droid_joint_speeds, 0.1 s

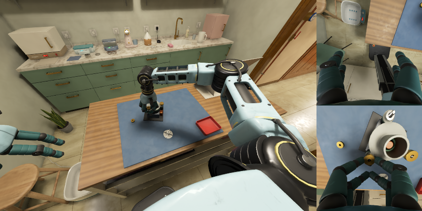R joints 96 42 -104 94 -86 80 -33, 504 -185 118, 0 1 -100, -11 -99 0, 17, tips 19 -16 131, 19 17 131, -19 6 127, -19 -6 127. L joints 129 63 -103 126 -63 98 -27, 352 213 295, 0 0 -100, 0 -100 0, 112, tips 19 66 131, 19 -66 131, -19 -66 131, -19 66 131. Torso joints 743. Base. Head -28 47. Camera 124 -38 583, 60 -33 -73, -47 -88 0

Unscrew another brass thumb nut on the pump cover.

[0.00, 0.00, 0.00, 0.00, 0.00, 0.00, 0.00, 0.98, 0.000, -0.065, 0.031, 0.000, 0.102, 0.050, 0.000, 0.039, 0.017, 0.000, -0.039, 0.017, 0.00, 0.00, 0.00, 0.00, 0.00, 0.00, 0.00, 0.00, 0.000, 0.000, 0.000, 0.000, 0.000, 0.000, 0.000, 0.000, 0.000, 0.000, 0.000, 0.000, 0.000, 0.000, 0.000, 0.00, 0.00, 0.00]
